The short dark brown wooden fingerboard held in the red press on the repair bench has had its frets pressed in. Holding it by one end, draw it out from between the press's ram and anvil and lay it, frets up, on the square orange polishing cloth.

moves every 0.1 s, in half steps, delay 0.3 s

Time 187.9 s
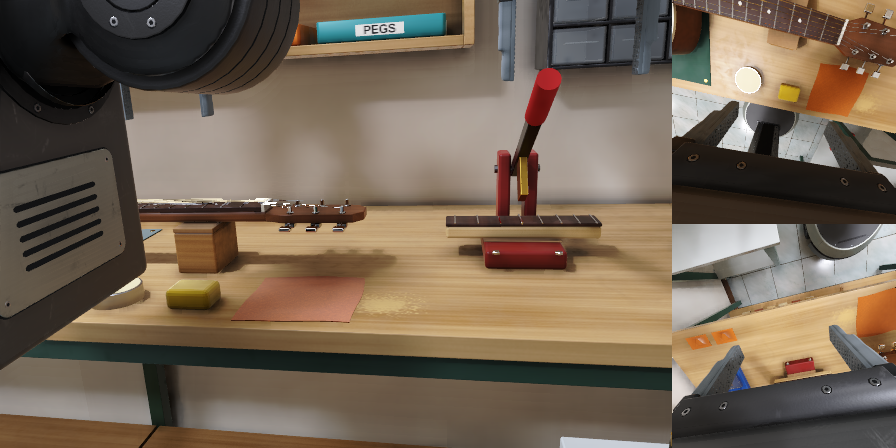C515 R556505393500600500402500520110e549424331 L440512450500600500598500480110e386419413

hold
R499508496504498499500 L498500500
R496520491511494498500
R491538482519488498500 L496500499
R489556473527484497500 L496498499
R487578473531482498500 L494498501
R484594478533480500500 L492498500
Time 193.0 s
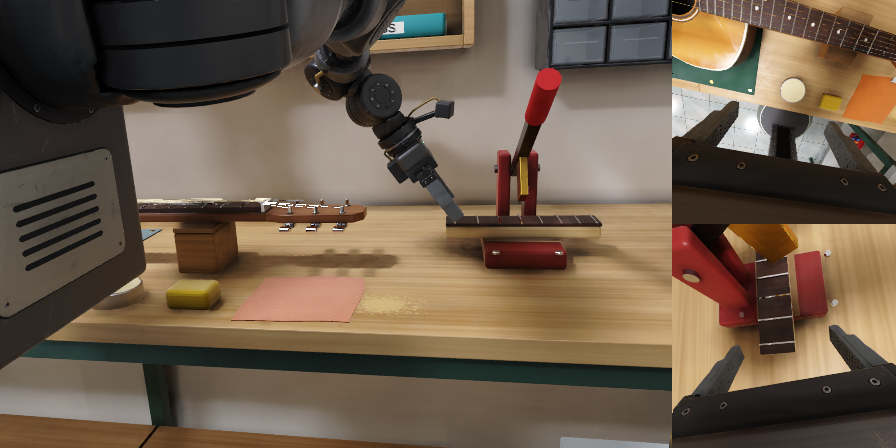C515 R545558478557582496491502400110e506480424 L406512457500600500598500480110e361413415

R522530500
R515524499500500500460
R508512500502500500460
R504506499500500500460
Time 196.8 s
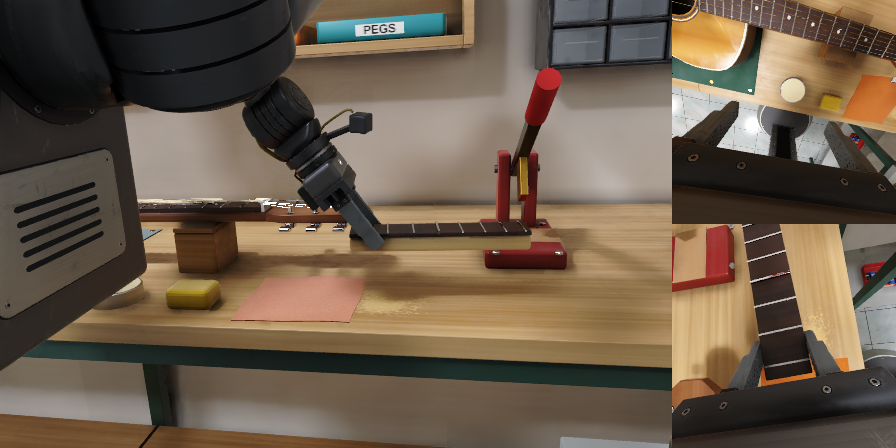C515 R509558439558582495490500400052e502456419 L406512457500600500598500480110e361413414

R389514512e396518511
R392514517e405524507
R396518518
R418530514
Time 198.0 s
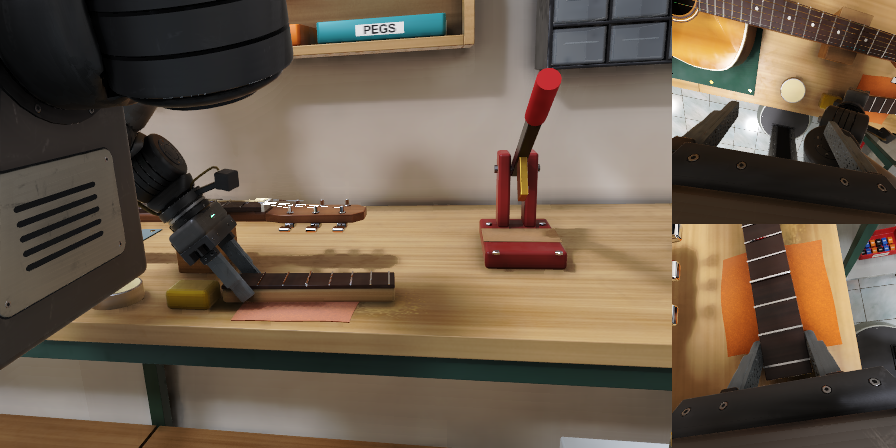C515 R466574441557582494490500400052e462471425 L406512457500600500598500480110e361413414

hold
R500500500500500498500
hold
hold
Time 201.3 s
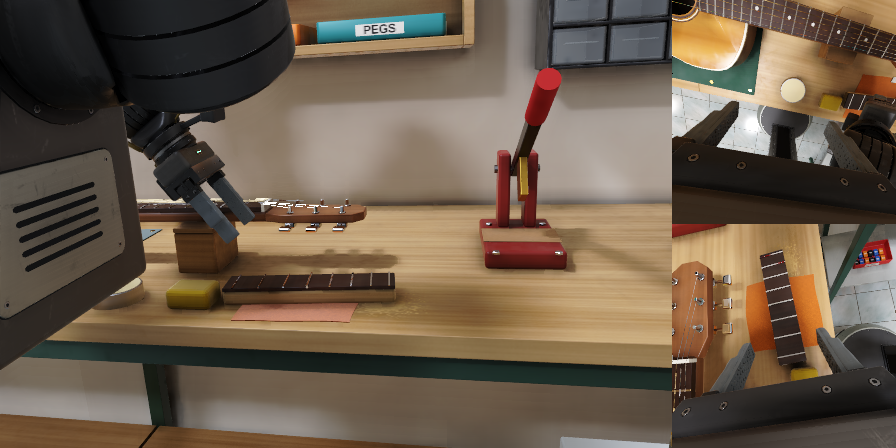C515 R464551441558581495490500400080e461453419 L406512457500600500598500480110e361413414

hold
hold
hold
hold
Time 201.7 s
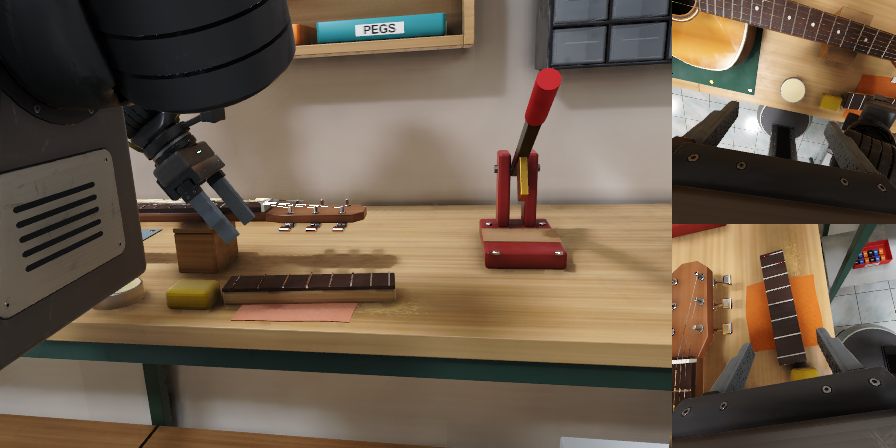C515 R464551441558581495490500400080e461453419 L406512457500600500598500480110e361413414

done
